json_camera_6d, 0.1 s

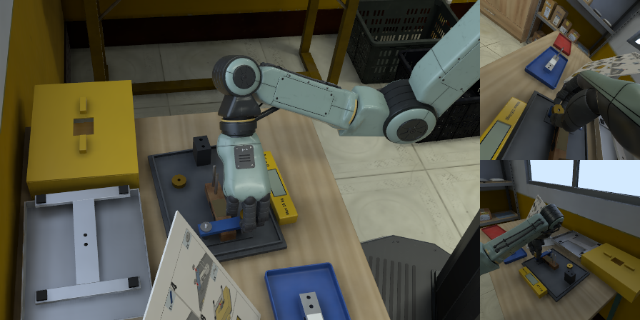R 15 98 1101, -8 67 74, 17 74 -65, 20, tips 21 36 149, 31 75 150, 8 76 150, -14 52 68. Base. Camera 951, 8 -67 -74
{"arm": {"position": [0.015, 0.098, 1.101], "rotation": [0.983, -0.073, 0.169, 0.167, 0.740, -0.651], "gripper": 0.020, "thumb": [0.021, 0.036, 0.149], "index": [0.031, 0.075, 0.150], "middle": [0.008, 0.076, 0.150], "ring": [-0.014, 0.052, 0.068]}, "base": [0.000, 0.000, 0.000]}

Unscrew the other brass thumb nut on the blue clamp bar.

{"arm": {"position": [0.013, 0.099, 1.100], "rotation": [0.978, -0.096, 0.186, 0.196, 0.733, -0.651], "gripper": 0.020, "thumb": [0.021, 0.035, 0.149], "index": [0.031, 0.074, 0.149], "middle": [0.007, 0.076, 0.150], "ring": [-0.014, 0.052, 0.068]}, "base": [0.000, 0.000, 0.000]}
